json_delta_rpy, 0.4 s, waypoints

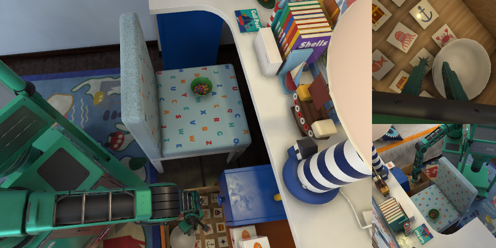R 699 235 174, 22 -24 -95, -21 -96 20, 36. Camera 668 239 1544, -25 31 -92, 79 62 -1

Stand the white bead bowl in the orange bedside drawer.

{"arm": {"position": {"x": -8.5, "y": 2.4, "z": 147.8}}}
